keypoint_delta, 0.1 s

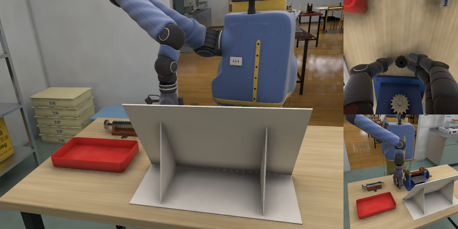R -31 470 934, 1 100 -1, 25 1 97, 37, tips 0 -31 176, 15 28 178, -15 29 178. Camera 492, -3 38 93, 100 7 0

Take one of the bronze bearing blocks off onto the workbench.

R500491500498500495500500504t500500500i500500500m500501500
